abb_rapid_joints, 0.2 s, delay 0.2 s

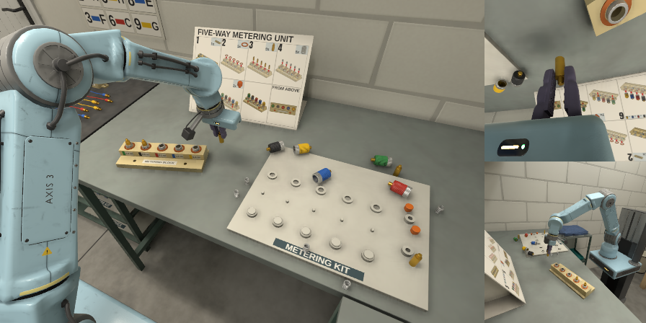R joints -22 37 -29 91 8 54 -28, 642 34 106, 19 -1 -98, 1 100 0, 13. Torso joints 446. Base. Camera 118 -313 599, 63 33 -70, 42 -91 -5
MoveAbsJ [-22.2,37.1,-28.6,90.9,8.4,54.5,-28.0], vmax, fine, tool0;
g_MoveTo 13.0;
Set_torso [445.6];
Set_base [0.0,0.0,0.0];

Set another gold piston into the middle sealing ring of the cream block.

MoveAbsJ [-35.1,35.4,-30.6,95.0,8.3,52.4,-17.4], vmax, fine, tool0;
g_MoveTo 10.2;
Set_base [0.0,0.1,0.0];
